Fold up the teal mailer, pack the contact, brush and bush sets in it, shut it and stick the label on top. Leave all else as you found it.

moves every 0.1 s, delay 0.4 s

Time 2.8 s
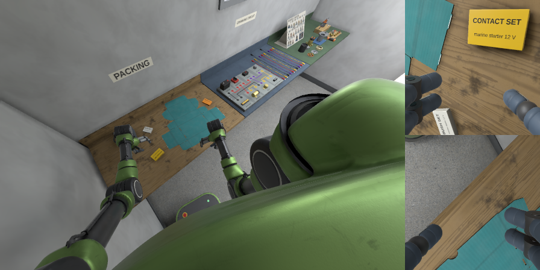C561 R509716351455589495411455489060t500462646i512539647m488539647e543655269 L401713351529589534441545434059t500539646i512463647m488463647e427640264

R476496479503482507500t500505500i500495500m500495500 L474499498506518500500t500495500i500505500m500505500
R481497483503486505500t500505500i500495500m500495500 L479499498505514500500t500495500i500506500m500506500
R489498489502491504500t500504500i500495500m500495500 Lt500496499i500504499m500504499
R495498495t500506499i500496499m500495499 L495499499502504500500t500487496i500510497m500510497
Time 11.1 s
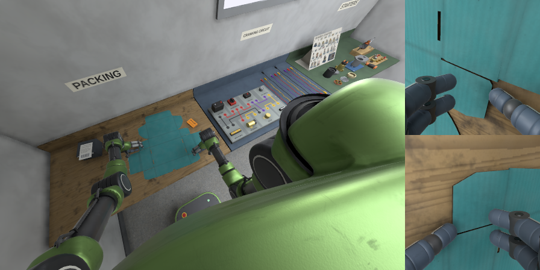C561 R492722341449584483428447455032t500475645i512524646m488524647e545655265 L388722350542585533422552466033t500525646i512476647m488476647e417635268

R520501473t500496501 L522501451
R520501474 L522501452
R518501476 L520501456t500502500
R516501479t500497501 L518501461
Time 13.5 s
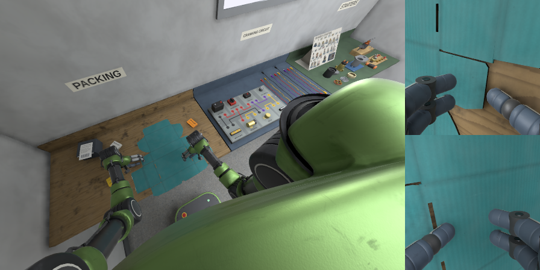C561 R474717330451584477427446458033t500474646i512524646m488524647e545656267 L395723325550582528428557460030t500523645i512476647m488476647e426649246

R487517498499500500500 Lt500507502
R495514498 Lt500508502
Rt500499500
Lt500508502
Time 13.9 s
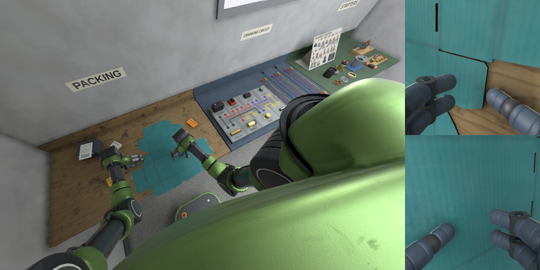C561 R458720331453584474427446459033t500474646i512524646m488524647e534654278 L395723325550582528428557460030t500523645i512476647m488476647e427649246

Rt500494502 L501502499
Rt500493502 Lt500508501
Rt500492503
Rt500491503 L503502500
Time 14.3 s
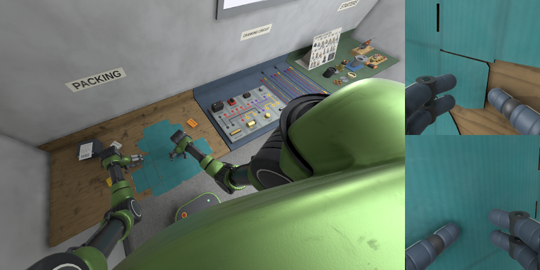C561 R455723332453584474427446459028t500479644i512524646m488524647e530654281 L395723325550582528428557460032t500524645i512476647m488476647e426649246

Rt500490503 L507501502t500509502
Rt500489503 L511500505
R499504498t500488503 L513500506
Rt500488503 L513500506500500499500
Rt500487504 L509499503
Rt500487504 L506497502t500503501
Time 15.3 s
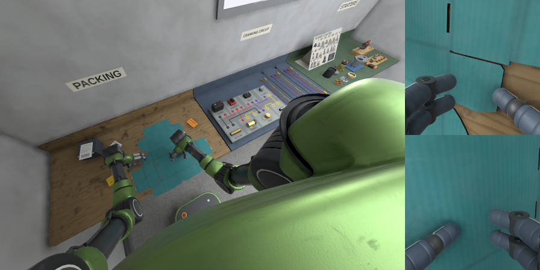C561 R455722332453584474426446459030t500478644i512524646m488524647e530654281 L398721328549582528428557460037t500530646i512476647m488476647e427649247

Rt500484503 L506482503t500494499
L508480505t500492499
Rt500484503 L511479506t500491498
Rt500484503 L515480508t500490498
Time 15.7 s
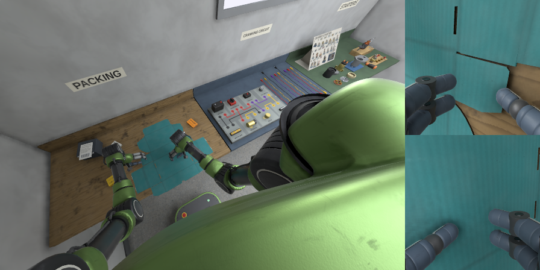C561 R455722332453584474426446459030t500477645i512524646m488524647e530654281 L399719328550582528428557460040t500533647i512476647m488476647e428649246

Rt500483503 L518481510t500489498
L522484512t500489498
L525488514
L528493515
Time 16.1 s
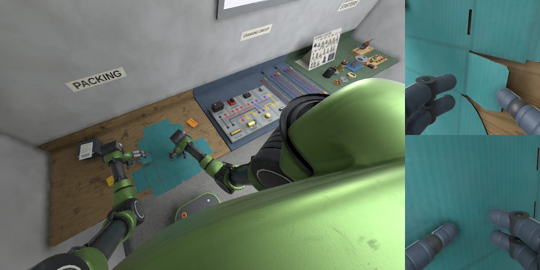C561 R455722332453584474426446459031t500476645i512524646m488524647e531654281 L401713329549582528428557460039t500532647i512476647m488476647e429650246

Rt500483503 L528497516
Rt500483504 L528502515t500504502
Rt500482504 L527506515t500507503
L525510514t500510503
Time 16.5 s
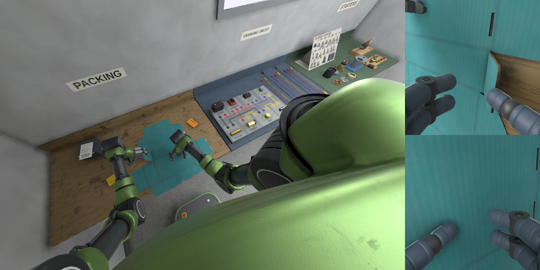C561 R455722332453584474426446459032t500475645i512524646m488524647e530654282 L406707332549583528428556460027t500520644i512476647m488476647e431650247

L523513513t500513504
Rt500481503 L521517511t500515504
L519519510t500517504
Rt500480502 L515521508t500520505
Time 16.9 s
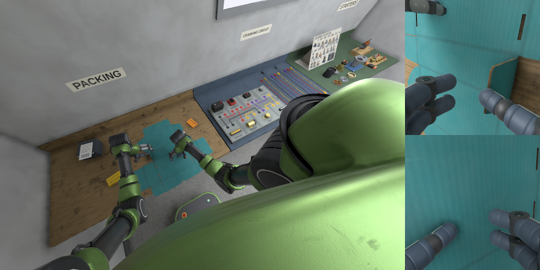C561 R454722332453584474426446459031t500476646i512524646m488524647e530654281 L414706337550582528428557460022t500515642i512476647m488476647e432649249

L513520508t500514502
L510515506t500507501
Rt500480502 Lt500503500
L503504502t500499500
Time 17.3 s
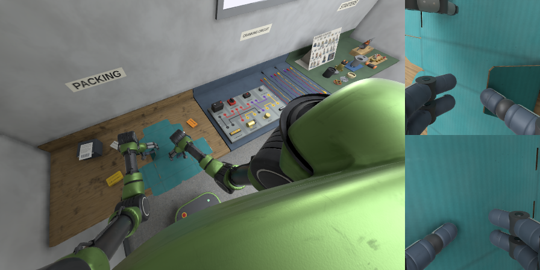C561 R454722332453584474427446459031t500476646i512524646m488524647e530654281 L421710340550582528428557460030t500522645i512476647m488476647e434649251

Rt500480502 Lt500496500
Rt500479503 Lt500494499
Lt500494499
Lt500494499
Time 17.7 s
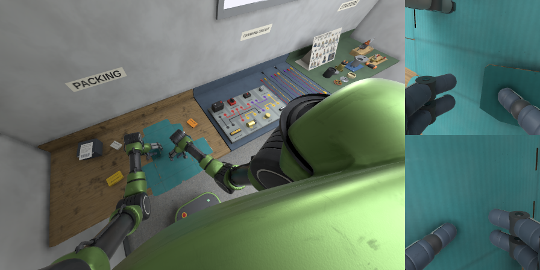C561 R455722332453584474426446459032t500475645i512524646m488524647e530654281 L425715343550582528429557460042t500535647i512476647m488476647e435648252

Lt500495499
Lt500496499
L500501501t500497499
hold
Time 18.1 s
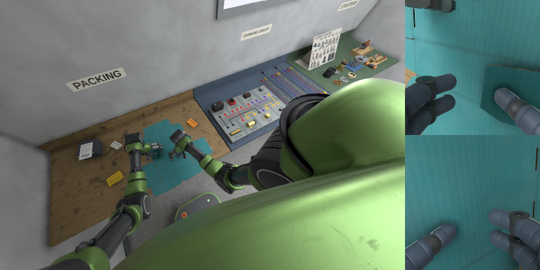C561 R455722332453584474426446459032t500475645i512524646m488524647e530654281 L426716343550582528429557460038t500530646i512476647m488476647e435648253

Rt500479503
hold
hold
L493490496
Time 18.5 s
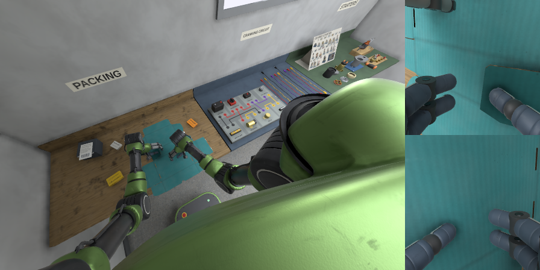C561 R455722332453584474426446459032t500475645i512524646m488524647e530654281 L426716343550582528429557460033t500525645i512476647m488476647e435648253

Rt500478503 L484480491t500501501
L476474486
L473474483
L472476481500500500500
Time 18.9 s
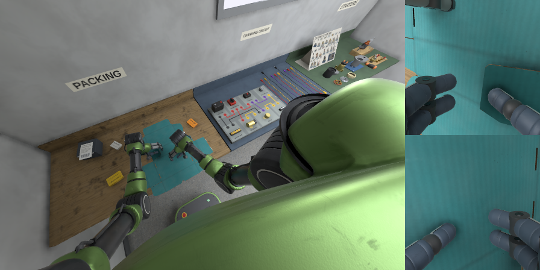C561 R455722332453584474426446459032t500475645i512524646m488524647e530654281 L425716343550582528429557460032t500524645i512476647m488476647e435648253

L475477478502500501500
L485475473507500504500
L498474468512498507500t500503500i500497500m500497500
L514480466512490505500
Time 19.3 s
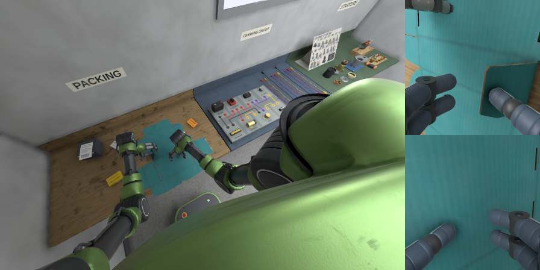C561 R455722332453584474426446459033t500475645i512524646m488524647e530654281 L418708339550582528429557460033t500525646i512476647m488476647e434649250

L526489465510481500500i500497500m500497500
L533497466507475496500t500504500i500495500m500495500
L535501466506472494500i500497500m500497500
Rt500478502 L535502466506471493500t500506500i500494500m500494500
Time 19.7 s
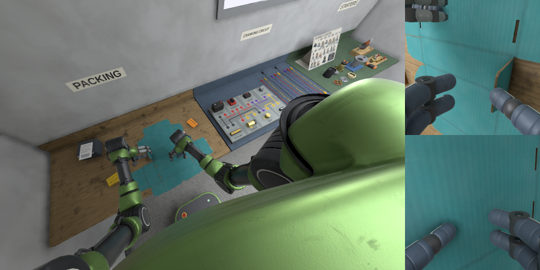C561 R455722332453584473426446459033t500475645i512524646m488524647e530654281 L413700330546581536426557464035t500526646i512475647m488475647e435652241

L534503466506470492500t500503500i500497500m500497500
L533502466506470492500t500506500i500494500m500494500
L533502467506470493500t500503500i500497500m500497500
L533504468506471494500t500507500i500493500m500493500
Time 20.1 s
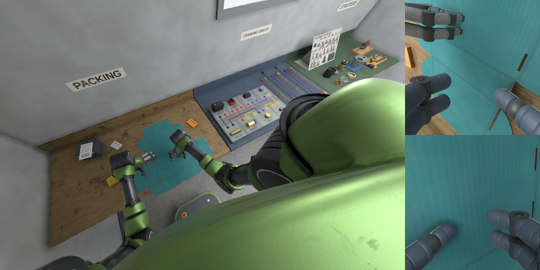C561 R454722332453584474426446459033t500474646i512524646m488524647e530654281 L423698319536576554440563451043t500531646i512470647m488470647e444656221

L533507471507472494500t500503500i500497500m500497500
L533511474507474495500t500507500i500493500m500493500
L533514476507475496500t500503500i500496500m500496500
L533515477507475497500t500507500i500492500m500492500
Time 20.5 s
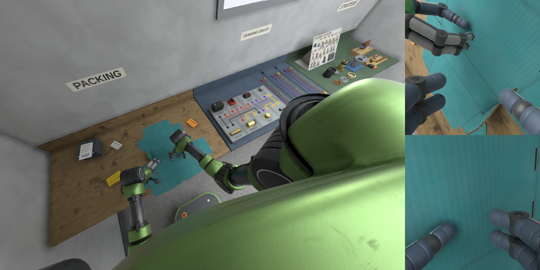C561 R454722332453584474427446459033t500474646i512524646m488524647e530654282 L433699309520570569465571439053t500536646i512466647m488466647e451654201

Rt500479502 L533516477508475498500t500503500i500496500m500496500
L533516477508476498500t500507500i500493500m500493500
L532517477508476498500t500504500i500496500m500496500
L531520479507476497500t500508500i500493500m500493500
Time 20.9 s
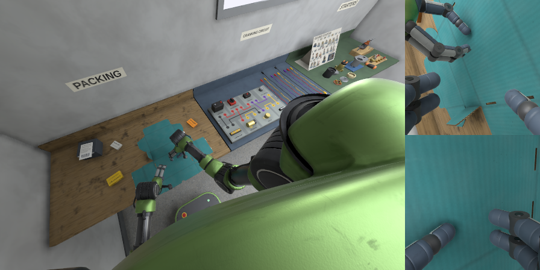C561 R454722332453584474427446459033t500474646i512524646m488524647e530654282 L444702300502563577487577437065t500541646i512460647m488460647e447649184

L528524482507475497500t500505500i500496500m500496500
L522534490508475497500t500507500i500493500m500493500
L515540497507477498500
L508533501505483498500
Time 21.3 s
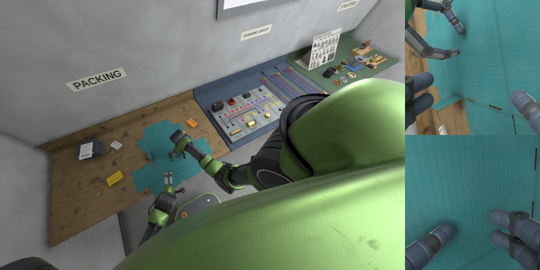C561 R454722332453584474427446459033t500474646i512524646m488524647e530654282 L454707292481557580505582443077t500547646i512453647m488453647e431646180

L504519502
Lt500501499
hold
hold
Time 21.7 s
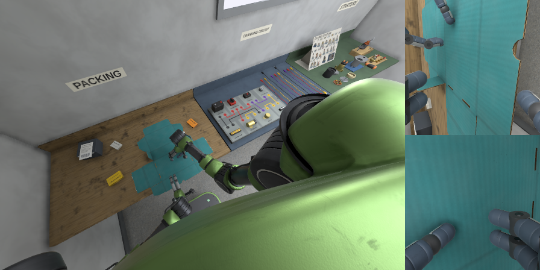C561 R454722332453584474426446459033t500474645i512524646m488524647e530654282 L460718288461550577521586454091t500554646i512447647m488447647e423649192

hold
Rt500480503
hold
L500501501
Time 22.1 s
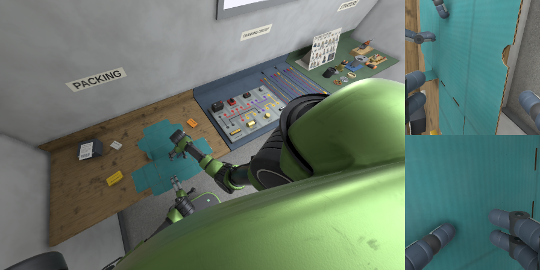C561 R454722332453584474427446459033t500474645i512524646m488524647e530654282 L461721289457550575525587457093t500555645i512446647m488446647e424650195

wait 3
L493499511
L488497519
L488490519
L493482513
L496475509
L496472509
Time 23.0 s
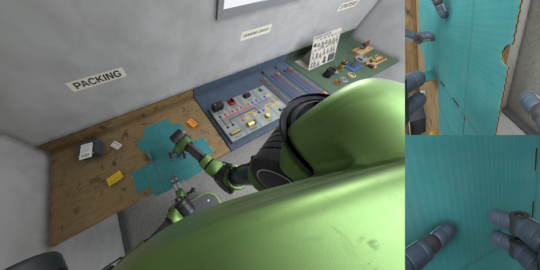C561 R454722332453584474427446459033t500474646i512524646m488524647e530654282 L460721289457550575524587456093t500556645i512446647m488446647e425650195

L494471512t500497501
L492470515t500495502
L490471519t500493502
L488474523t500491502
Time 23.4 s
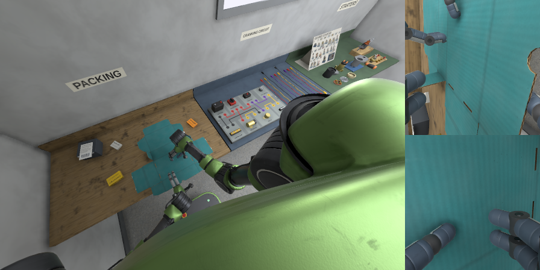C561 R454722332453584474427446459033t500474646i512524646m488524647e530654282 L457716294458550575525586456095t500558645i512446647m488446647e427650193

L486479527t500489502
Rt500480502 L484484531t500489501
L482490534500500500500t500489501
L481497536498500499500t500490501
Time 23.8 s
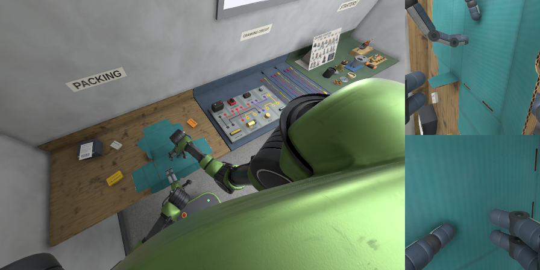C561 R454722332453584474427446459033t500474646i512524646m488524647e530654282 L455707298458551575525586456099t500562645i512446647m488446647e429650192

L480504537494500497500t500490501
L480511536490500494500
L481518535487500492500
L483522532486500492500t500494500
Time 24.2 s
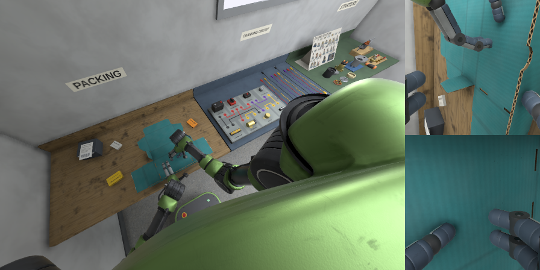C561 R454722332453584474427446459033t500474646i512524646m488524647e530654282 L450702306458551575525586455095t500557645i512446647m488446647e435652194

L488517523490500494500t500496500
L492511514t500498500
Lt500501501
Lt500501501
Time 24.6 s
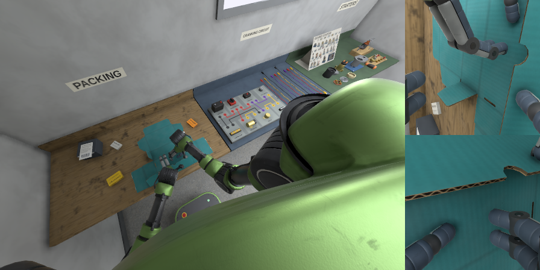C561 R454722332453584474427446459033t500474646i512524646m488524647e530654282 L444705317461560569529580447089t500552646i512446647m488446647e442654204

R503509497t500482502 Lt500503501
Lt500504501
Lt500505501
Rt500483502 Lt500505501
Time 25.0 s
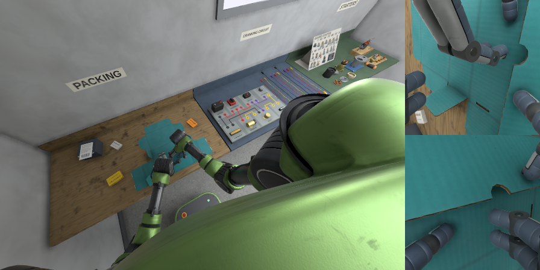C561 R454722333452584474427446458034t500473646i512524646m488524647e529654282 L442708321466570563534571439087t500549645i512446647m488446647e444655212

Lt500506501
Lt500506501
Lt500507501
Rt500484502 Lt500508500
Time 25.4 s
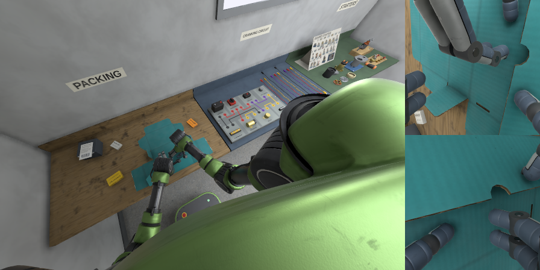C561 R454722333452584474427446458034t500473646i512524646m488524647e530654282 L442707321466571562534571438088t500551645i512446647m488446647e445655213

Lt500508500
Lt500509500
hold
Rt500484503 Lt500510499
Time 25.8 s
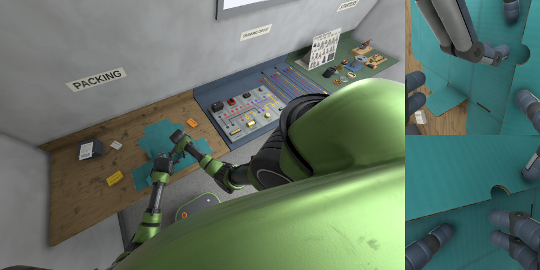C561 R454722333452584475427446458034t500473646i512524646m488524647e530654282 L442707322466571562534571438089t500552646i512446647m488446647e445655213

Rt500485503
Lt500510499
Lt500510499
Lt500511499
Rt500485502
Lt500511498
Lt500512498
hold
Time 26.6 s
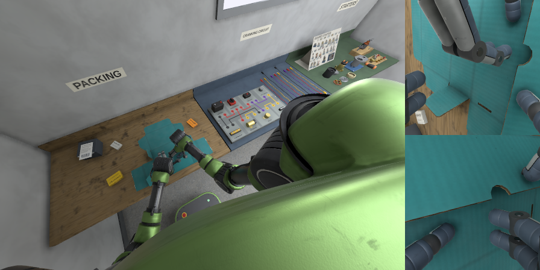C561 R454722333453584475427446458034t500474646i512524646m488524647e530654282 L442707322466570562534571438090t500553646i512446647m488446647e445655213

hold
Rt500485502 Lt500512498
hold
Rt500486502
hold
Lt500512499
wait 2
Lt500513499
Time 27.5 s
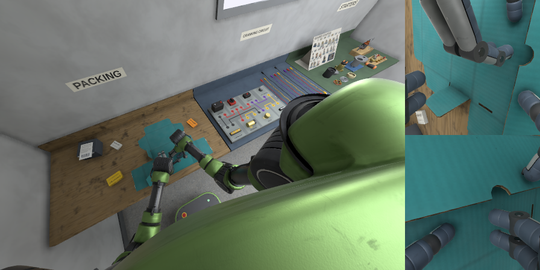C561 R454722333453584474427446458033t500474646i512524646m488524647e530654282 L442707322466570562534571439092t500555645i512446647m488446647e445655213

hold
hold
Lt500512498
hold
hold
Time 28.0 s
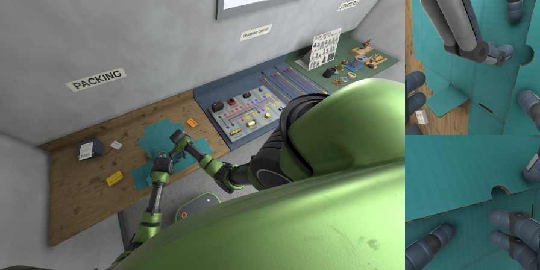C561 R454722333453584474427446458033t500474646i512524646m488524647e530654282 L442707322466570563534571439092t500555646i512446647m488446647e445655213

hold
Lt500511498
hold
hold
hold
Lt500511498
Rt500486502
hold
Lt500511498
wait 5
Lt500510498
hold
hold
hold
Lt500510499
hold
hold
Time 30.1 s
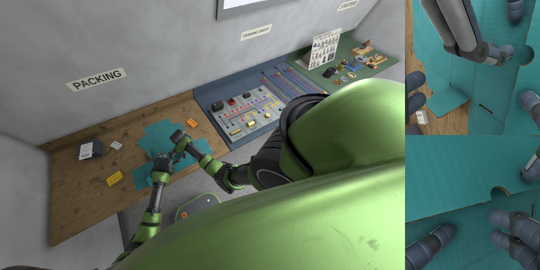C561 R454722333453584474427446458033t500474645i512524646m488524647e530654282 L442707322465570563534572439093t500556645i512446647m488446647e445655213

Rt500486503
hold
Lt500510500
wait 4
L506500490508499505500
L513492478513499508500
L519487466516500510500
L521484461515501509500t500501500i500501500m500501500
Rt500485502 L520487460510502506500t500496500
L517492462505505503500t500490501i500503500m500503500
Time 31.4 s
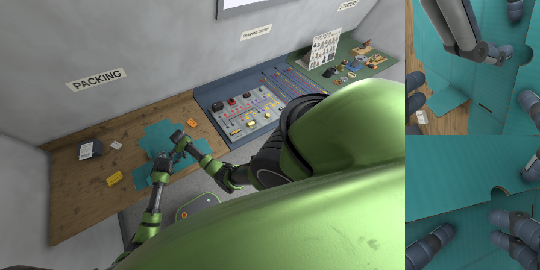C561 R454722333453584474427446458033t500475646i512524646m488524647e530654282 L442707321465569563534572440094t500556646i512446647m488446647e445655212

Rt500485502 L511494467500511502500t500496501i500502500m500502500
L505493471497517502500t500487501i500511500m500511500
L500492474495521503500t500496500i500504500m500504500
L497492476494523503500t500491500i500504500m500504500
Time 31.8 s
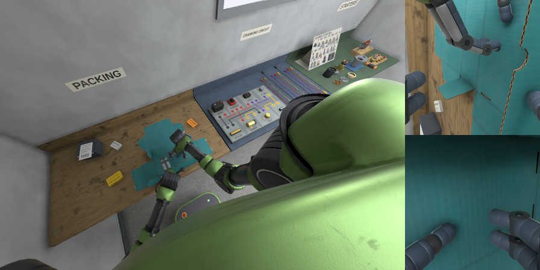C561 R454722333453584474427446459032t500475646i512524646m488524647e530654281 L448702310459555573526583451100t500563645i512446647m488446647e438653196

Rt500485503 L494495480493525504500t500498500i500503500m500503500
L491497485493527504500t500488499i500511499m500511499
L489500488492529504500t500497500i500504500m500504500
L488501488492529504500t500494500i500505500m500505500
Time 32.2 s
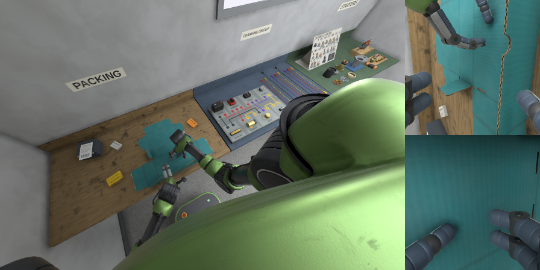C561 R454722332453584474427446459033t500475645i512524646m488524647e530654281 L451700300470555578516583447082t500552646i512453647m488453647e433649186

L488501488492529504500t500495500i500502500m500502500
L487501487492529504500t500493499i500505499m500505499
L486501487493529504500t500498500i500503500m500503500
L486501487493530504500t500495500i500505500m500505500
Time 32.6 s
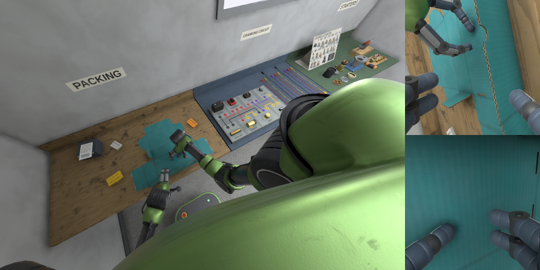C561 R454722333453584474427446458033t500475645i512524646m488524647e530654281 L449699294491561579495579439067t500544646i512460647m488460647e437646177

Rt500485502 L486501487492530504500t500495500i500505500m500505500
L485501487492530504500i500505500m500505500
L484500487492529504500t500495500i500505500m500505500
Rt500484503 L483500486492529504500t500495500i500505500m500505500
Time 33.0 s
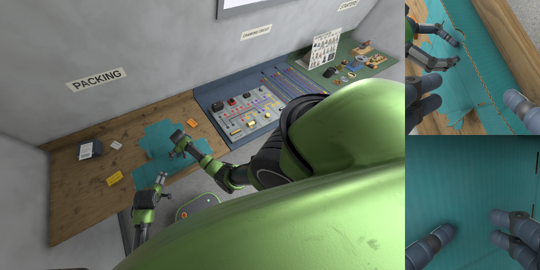C561 R454722333453584474427446458033t500475645i512524646m488524647e530654281 L445699290513568573471573437060t500539645i512463646m488463646e448645175

L483501486492529505500t500495500i500505500m500505500
L483502487492529504500t500495500i500505500m500505500
L484509491494524504500t500495500i500505500m500505500
L485516496495518503500t500493498i500505499m500505499
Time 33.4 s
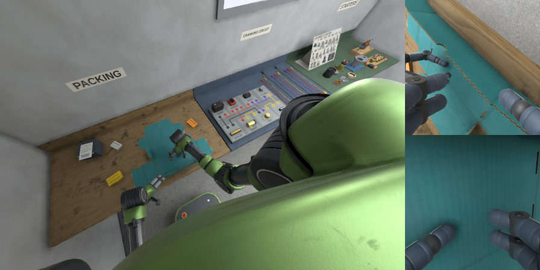C561 R454722333453584474427446458033t500475645i512524646m488524647e530654281 L440699286532574559449566445050t500534646i512468646m488468646e457647180

L488527502t500484495i500512497m500512497
L490531506t500496499i500503500m500503500
L494525506t500492498i500507499m500507499
L497515503t500507503i500495502m500495502
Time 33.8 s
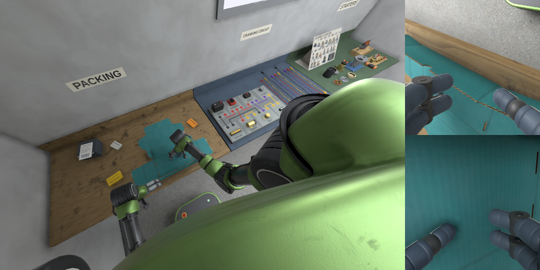C561 R454722333453584474427446458033t500474645i512524646m488524647e530654281 L435700281544580540430559459038t500529646i512474646m488473646e460650188

L499506501500500500500
L500501500t500507502
hold
hold
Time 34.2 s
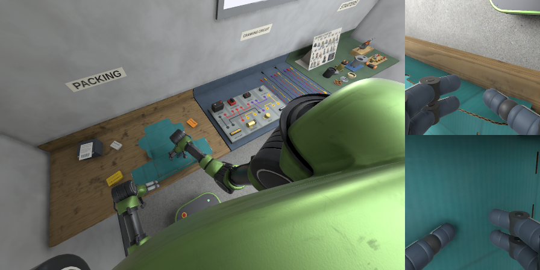C561 R454722332453584474427446459033t500474645i512524646m488524647e530654281 L431709282547582534426557464022t500519643i512480645m488480645e459651193

Li500499500m500499500
hold
L501500499
hold
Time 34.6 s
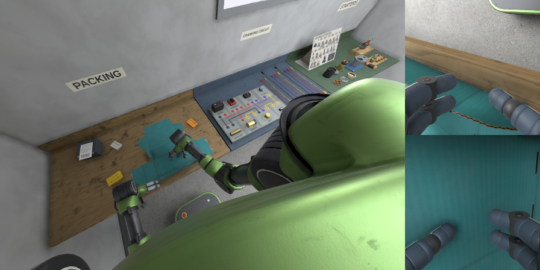C561 R454722332453584474427446459033t500474645i512524646m488524647e530654281 L431710282547582534426557464033t500525645i512476647m488476647e458652193

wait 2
L489498512500502500500
L478497525500503500500
L475496536
L480497540
L491497540
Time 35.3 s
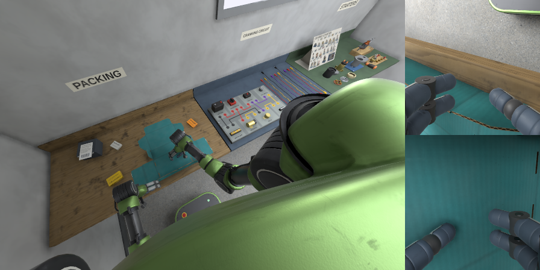C561 R454722333453584474427446459033t500474645i512524646m488524647e530654281 L431710282547582534426557464033t500525645i512476647m488476647e458651193

L501496540
L512496538
L521497535500501499500t500498500
L527498528499501496500
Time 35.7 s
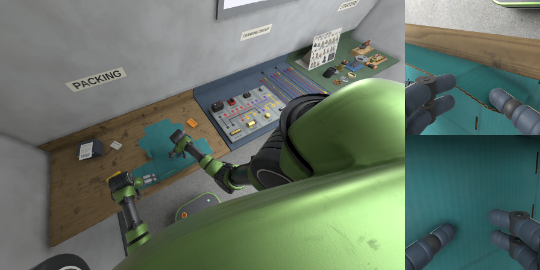C561 R454722332453584474427446459033t500475645i512524646m488524647e530654281 L425710293548582533425557466033t500526645i512476647m488476647e453654203

L530499521498501493500t500497500
L532499513497500491500
L532500506496500490500
L530501499496500490500
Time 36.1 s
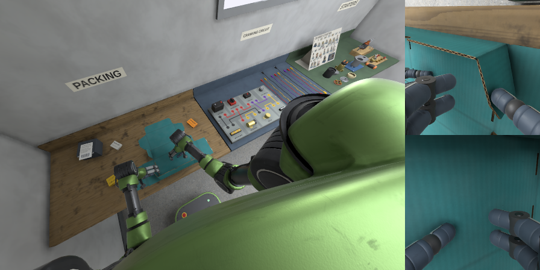C561 R454722333453584474427446458033t500474645i512524646m488524647e530654281 L428709305548582532425557466035t500527646i512476647m488476647e448655212

L525501495497500491500
L520501492498500494500
L515501492
L509500494
